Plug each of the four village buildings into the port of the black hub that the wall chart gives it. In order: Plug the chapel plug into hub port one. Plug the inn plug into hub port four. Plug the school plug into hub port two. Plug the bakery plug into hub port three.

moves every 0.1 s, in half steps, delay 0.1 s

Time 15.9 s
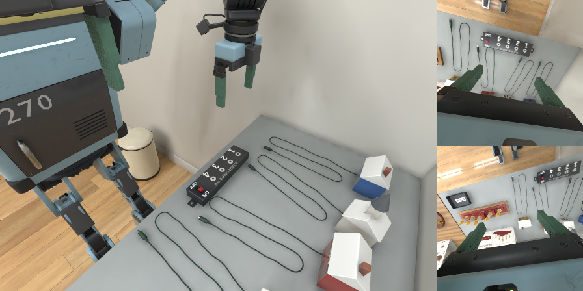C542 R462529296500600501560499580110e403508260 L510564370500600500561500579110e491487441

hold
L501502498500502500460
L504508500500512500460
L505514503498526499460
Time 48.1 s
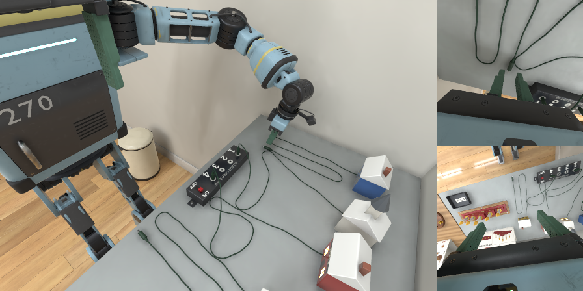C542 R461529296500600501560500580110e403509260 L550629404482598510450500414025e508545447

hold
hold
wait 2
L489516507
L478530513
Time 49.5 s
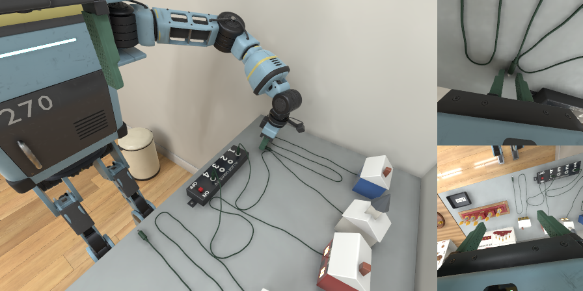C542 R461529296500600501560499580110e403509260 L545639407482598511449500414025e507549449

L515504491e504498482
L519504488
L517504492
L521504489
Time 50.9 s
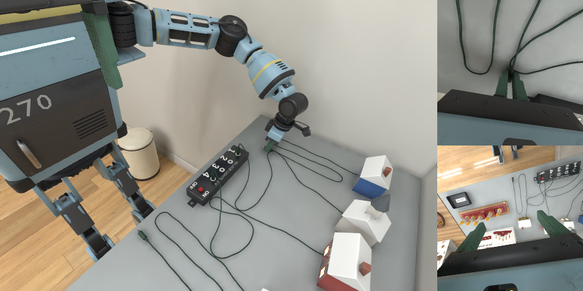C542 R461529296500600501560499580110e403508260 L550640403482598511449500414011e509550442

L499456495492506479500
L494442491489510472500
L489440487485512467500
L483448482482510463500
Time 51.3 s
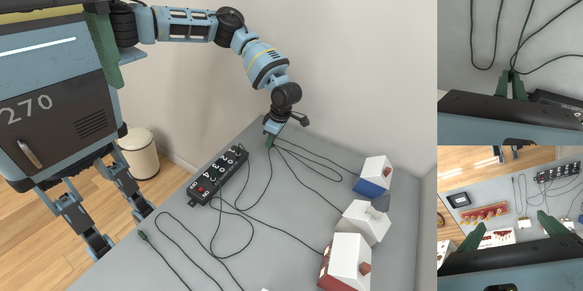C542 R461529296500600501560499580110e403508260 L549631403498600505445503416011e506545453

L477456476482510463500
L470464472482508463500
L465470469479508466500
L462474470476510467500
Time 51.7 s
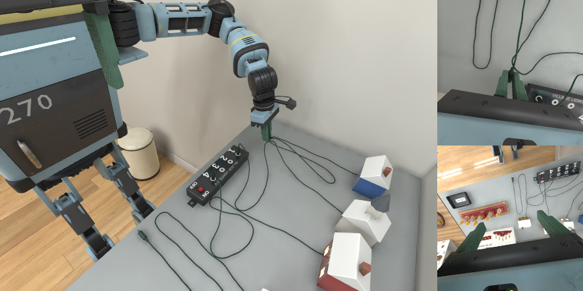C542 R461529296500600501560499580110e403508260 L545621398526596492441509420011e498542467

L460476469475510468500
L459478468471510471500
L458480465470512472500
L455482466469514474500
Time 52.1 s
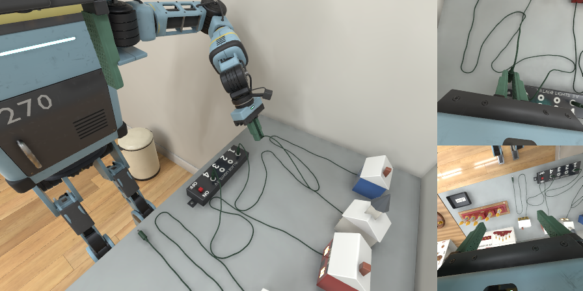C542 R461529296500600501560499580110e403508260 L536616391547583471438509422011e491542476

L455484466468514476500
L458484469468516476500
L460488473470516477500
L462492474471516478500
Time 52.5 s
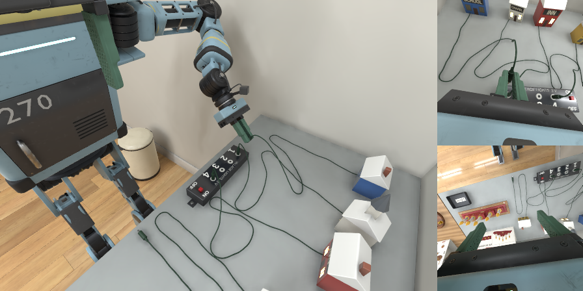C542 R461529296500600501560499580110e403508260 L526612384557564448431503428011e486543481

L465498476473518479500
L468506480472516481500
L470512484474514482500
L474524489477514484500
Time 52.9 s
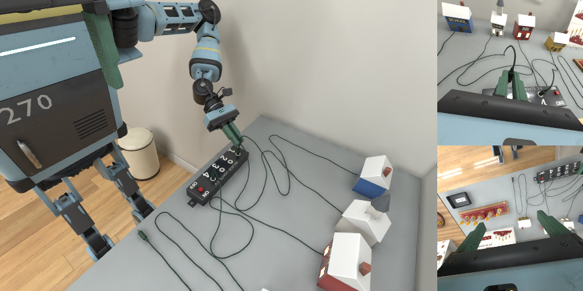C542 R461529296500600501560499580110e403508260 L518612379558542430423501436011e486545481

L482544498481512486500e527528467
L489550503484510488500e526532465
L495536501489506491500
L495522504495502497500
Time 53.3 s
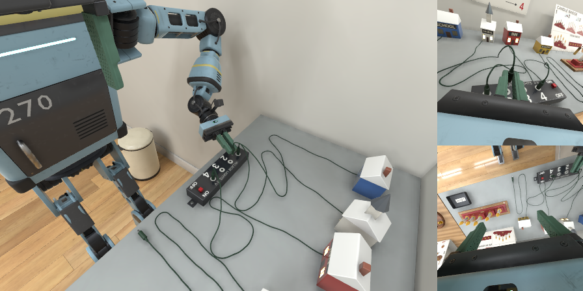C542 R461529296500600501560500580110e403509260 L514620378555524420417500444011e491551475

hold
L500502500
hold
hold
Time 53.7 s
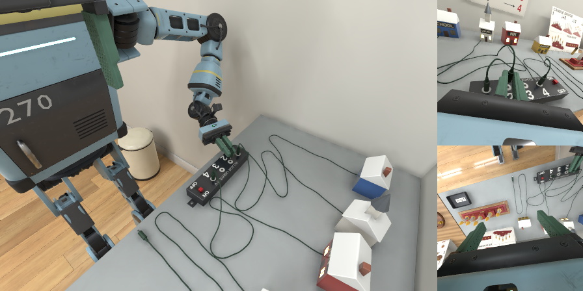C542 R461529296500600501560499580110e403508260 L514623378555521419417500444011e492553473

hold
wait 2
L498506499
L497512498
L497514498
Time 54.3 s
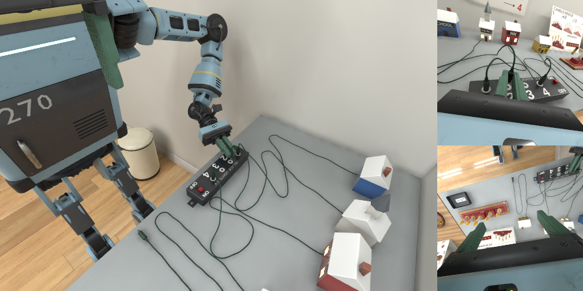C542 R461529296500600501560499580110e403508260 L513624378555521419417500444011e492554473

L498512499
L500512500
L500512500
L500514500
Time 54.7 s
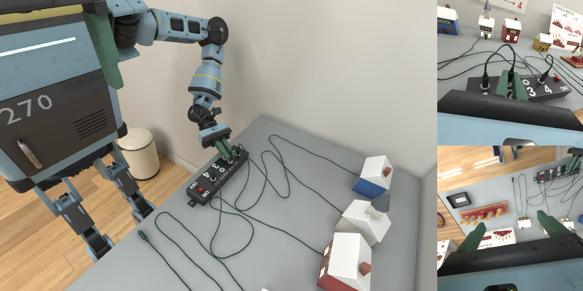C542 R461529296500600501560499580110e403508260 L513626378555521419417500444011e493556471

L500516500
L501518498
L501520498
hold
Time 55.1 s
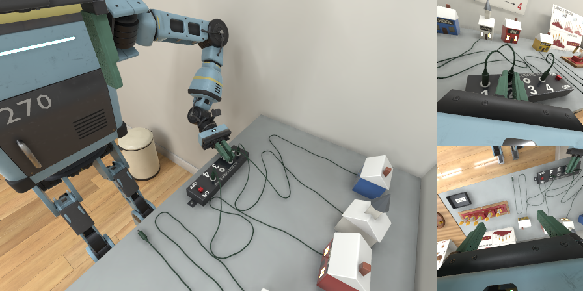C542 R461529297500600501560499580110e403508260 L513628378555519419417500444011e494557470

L501512498
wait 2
L501506498
L501502498502500501513
hold
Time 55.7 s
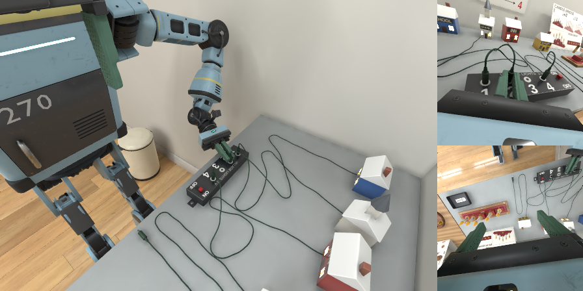C542 R461529296500600501560499580110e403509260 L513628378555520419417500444011e494558469

hold
L500498500
hold
hold
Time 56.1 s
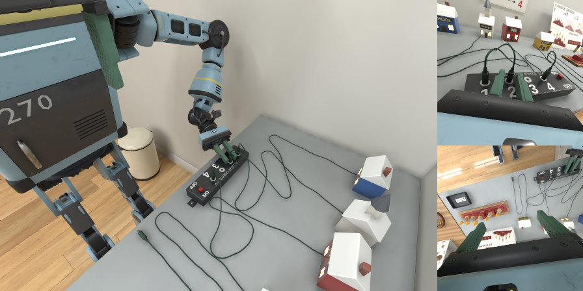C542 R461529296500600501560499580110e403508260 L513629378555520419417500444024e494558469

hold
L491488511
L484474523
L486458522
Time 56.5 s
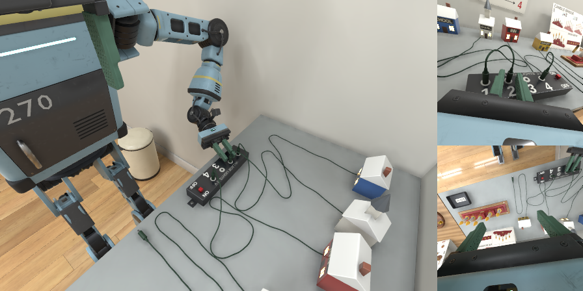C542 R461529296500600501560499580110e403508260 L512627379555521419417501444024e493557471

L495444509502500501500
L502432482506500506500
L504430455511498509500
L499450436514498511500
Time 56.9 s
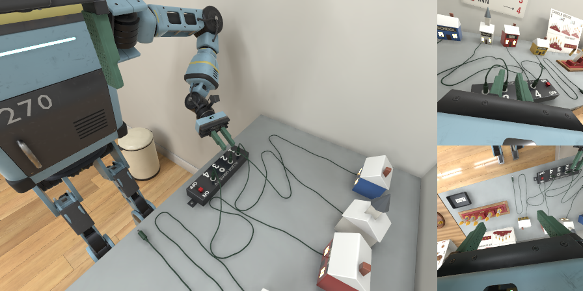C542 R461529297500600501560500580110e403508260 L511614378555525420417500444024e488549479

L493474428518498516500
L490488424522496518500
L479494424524496519500e561506420
L464500424527496521500
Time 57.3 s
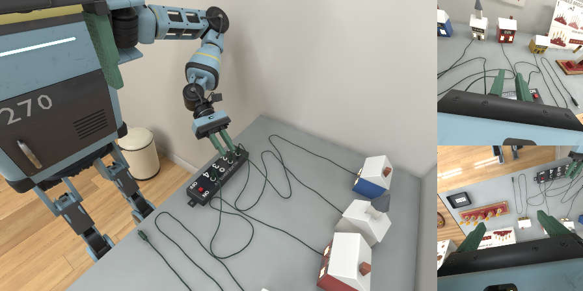C542 R461529296500600501560500580110e403508260 L509608362552542426419498442024e494549472

L450504425530496523500
L434508427534496525500
L426512429535494526500
L422512431535494526500
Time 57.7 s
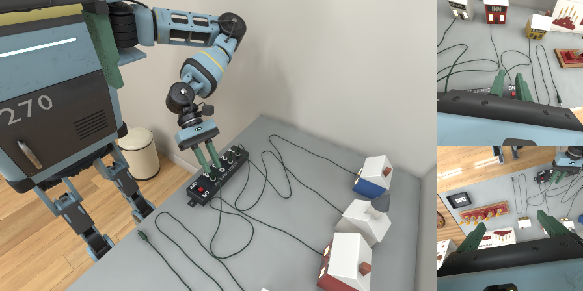C542 R461529296500600501560500580110e403508260 L497609346544567440421498439024e508549447

L416514437535494526500
L411514443536494529500e500486350
L409516449536494529500
L412518453534494528500
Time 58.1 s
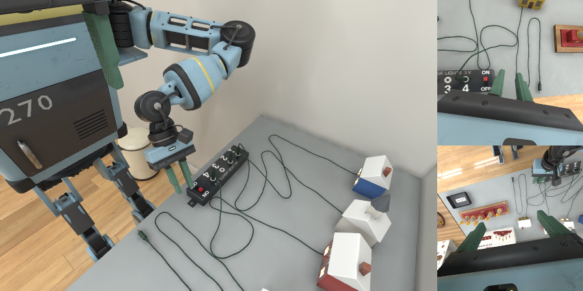C542 R461529296500600501560500580110e403508260 L478612332530588463424499435024e512547412

L418524457534494528500
L430526457533494530500
L441534462532494531500
L453544469532496531500
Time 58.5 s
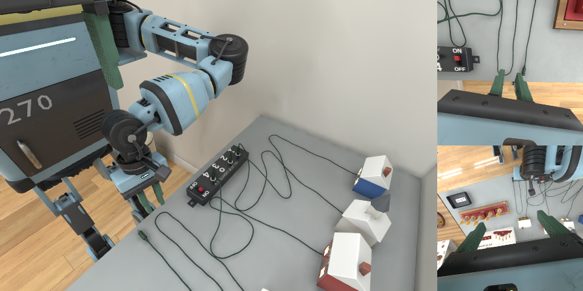C542 R461529296500600501560500580110e403508260 L461617322511599488427500432024e506549388

L465546476530496528500
L476542481527496526500
L484534488519496519500
L488522493512496512500
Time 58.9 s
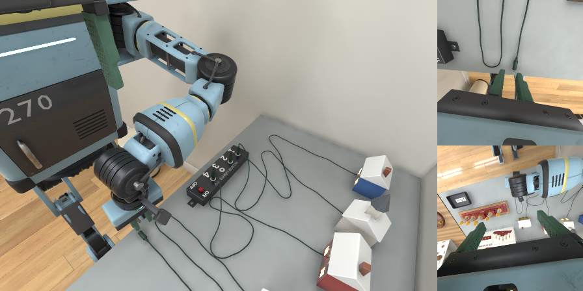C542 R461529296500600501560500580110e403508260 L454627317490599511429500429024e498558378

L493512496507498507500
hold
hold
hold
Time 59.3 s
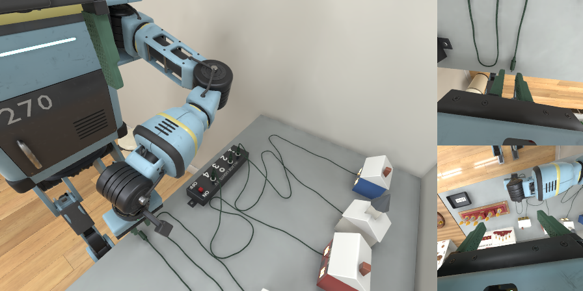C542 R461529296500600501560500580110e403508260 L453629316485598515430501429024e496561375

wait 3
L497520498500494500500
L495538497499490502500
L495538497499492502500
L498528496498494499500
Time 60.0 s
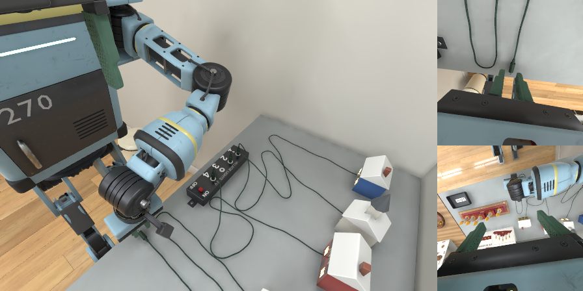C542 R461529296500600501560499580110e403509260 L452633316484598514433500426024e495563375

L497524498
L500520500
L500518500
L500518500e495502497
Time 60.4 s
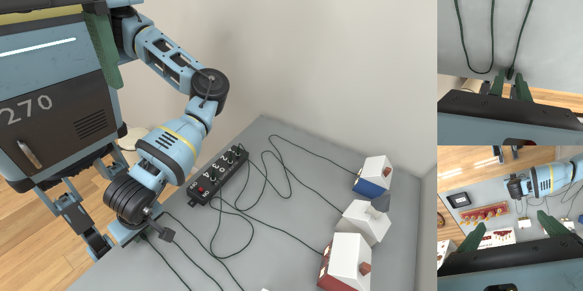C542 R461529296500600501560499580110e403508260 L452639316484598513435500424024e494566375

hold
L500508500
L500508500500498500476
hold
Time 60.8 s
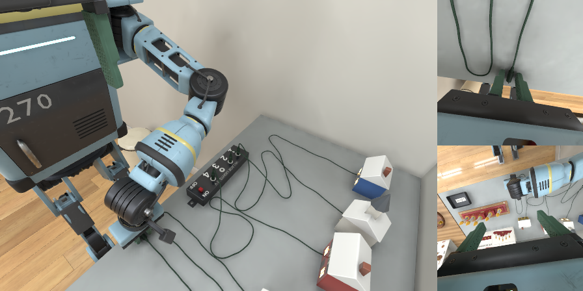C542 R461529297500600501560500580110e403508260 L452640316484598513435500424024e493566375

hold
hold
hold
hold
L505494503496502495500
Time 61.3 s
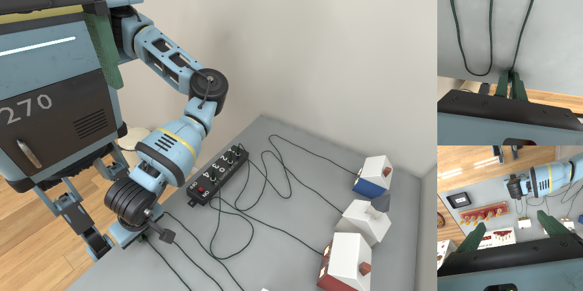C542 R461529296500600501560500580110e403508260 L452640315484598513435500424011e493566375

L510478506490504489500
L518452509484504481500
L524434515478506475500
L535436526471508471500
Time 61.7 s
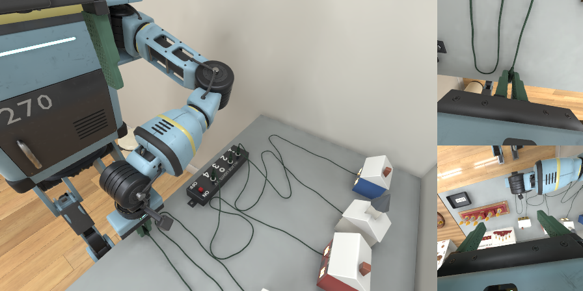C542 R461529296500600501560499580110e403508260 L455633317496600503433500425011e497562377

L549446539469508470500
L561456549469506470500
L567464555468506469500
L571470560467508470500
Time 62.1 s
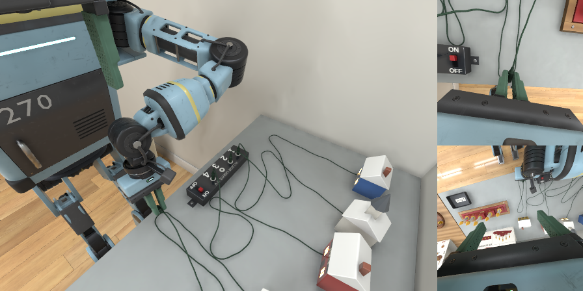C542 R461529296500600501560499580110e403508260 L466621326519596479429498429011e506552390

L576472560467508470500
L581474559465508469500
L584476558464508471500
L583478560466508472500
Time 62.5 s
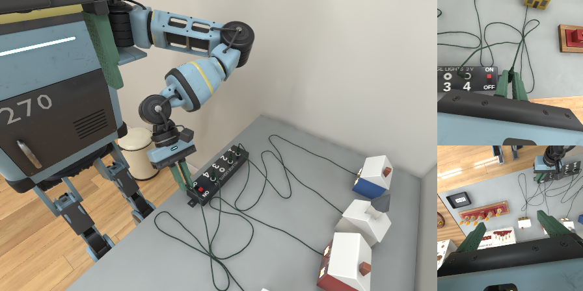C542 R461529296500600501560499580110e403508260 L483615339537581454424497435011e512549416

L580480561465506469500
L574484564465506469500e459506648
L564488567464508471500e445506640
L549496565466508472500e438514621
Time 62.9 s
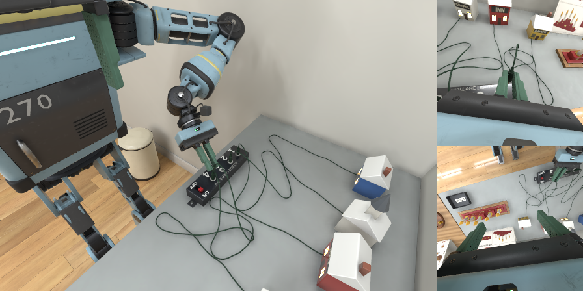C542 R461529296500600501560499580110e403508260 L501611353550556433421498439011e507550449

L537506562469506474500e439520596
L524522552474506477500e455520559
L507550539478506482500
L494554522481504486500
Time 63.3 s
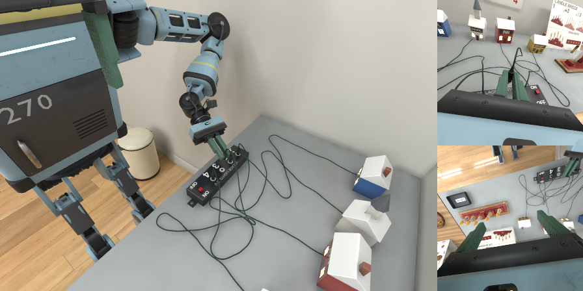C542 R461529297500600501560499580110e403508260 L508615366554531422418500443011e494553470

L492540509486504492500
L496522502493502496500
L498510499
hold
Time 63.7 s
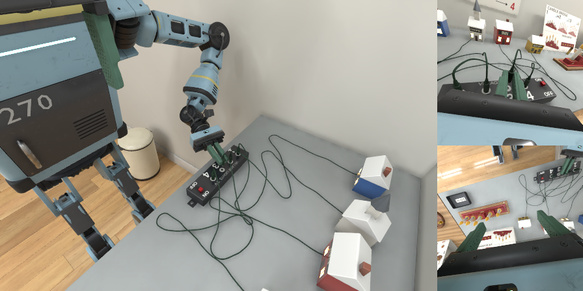C542 R461529296500600501560499580110e403508260 L507622368554521418417500445011e494559468

hold
hold
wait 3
L498506499
L497514498
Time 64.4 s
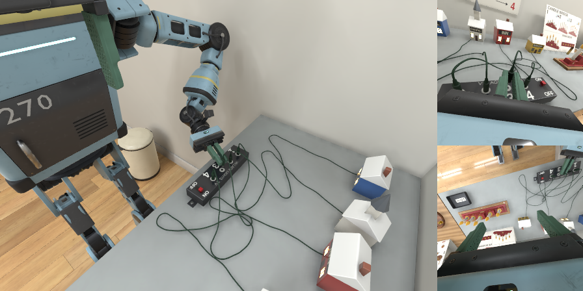C542 R461529296500600501560499580110e403508260 L506623368554521418417500445011e494560468

L497514501
L499512502
L500512500
L500512500
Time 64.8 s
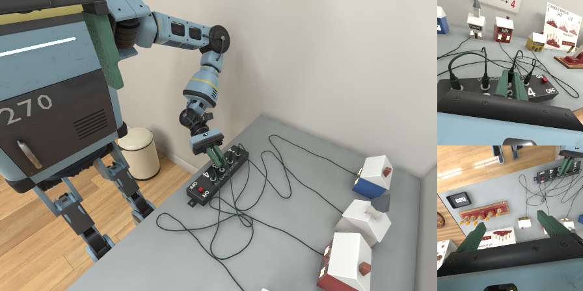C542 R461529296500600501560499580110e403508260 L506626368554521418417500445011e495561467

L500512500
L499516502
L499518502
L499520502
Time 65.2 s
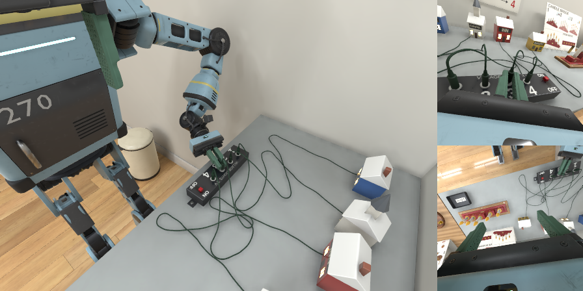C542 R461529296500600501560499580110e403508260 L506627368554519418417500445011e495563465

L499520502
hold
L499510502503500502500
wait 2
L499506502
L499502502503500502513
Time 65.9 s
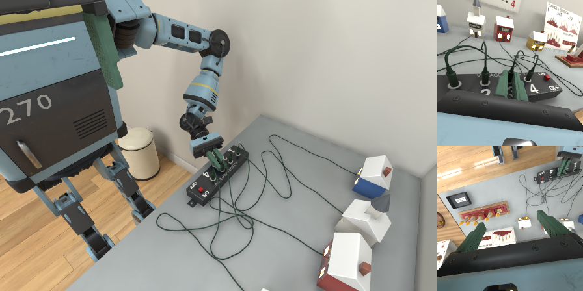C542 R461529296500600501560499580110e403508260 L506629368554519418417500445011e495564464

hold
L500498500
hold
hold
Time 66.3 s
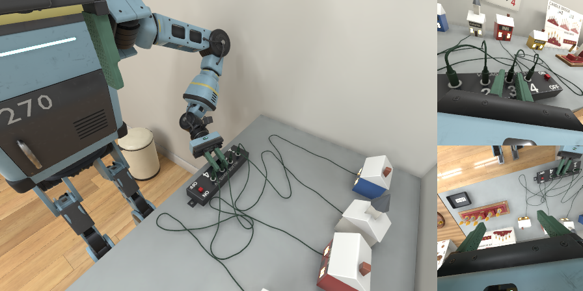C542 R461529296500600501560499580110e403508260 L506629368554520418417500445024e495564465

hold
L491494515
L481484531
L478474536
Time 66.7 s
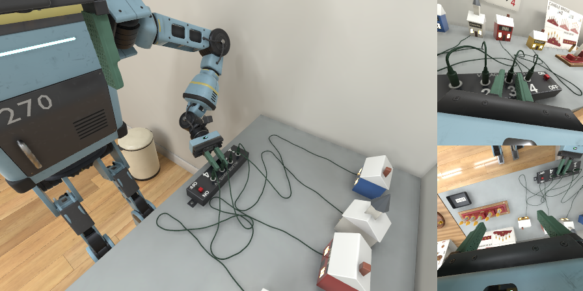C542 R461529296500600501560499580110e403508260 L505628369554521419417500445024e494563466

L479466534
L486446531
L494428529499500502540
L504418524500500500540
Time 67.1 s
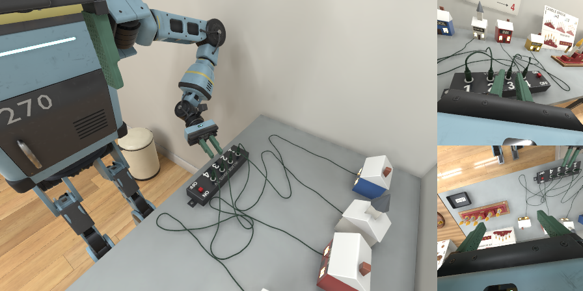C542 R461529296500600501560499580110e403508260 L501620377554521419417500445024e490556475

L509422520500500500540
L511440513498500499540
L509462508498500499540
L505482503500500500540
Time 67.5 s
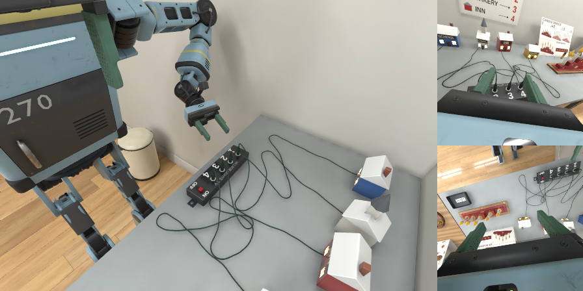C542 R461529296500600501560499580110e403508260 L502604382554521419417500445068e481544485

L502494501500500500528
hold
hold
hold
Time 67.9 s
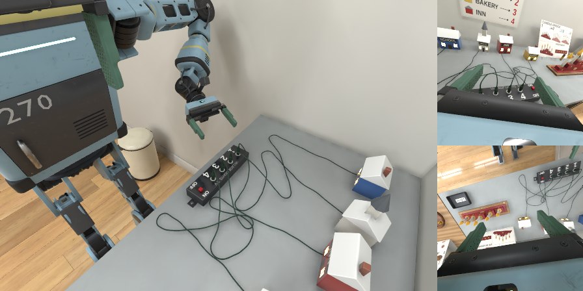C542 R461529296500600501560499580110e403508260 L503601382554521419417500445110e480542487

hold
hold
hold
hold
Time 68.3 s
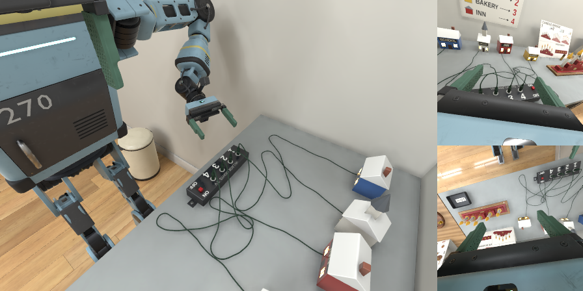C542 R461529296500600501560499580110e403508260 L503601382554521419417500445110e480542487

hold
hold
hold
hold
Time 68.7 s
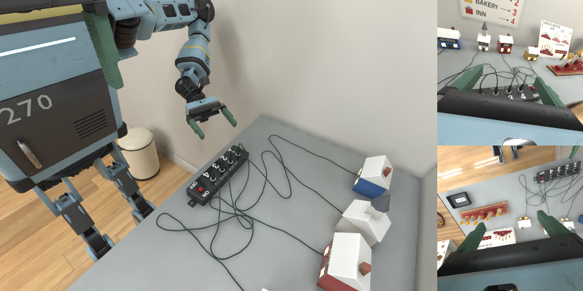C542 R461529296500600501560499580110e403508260 L503601382554521419417500445110e480542487

done
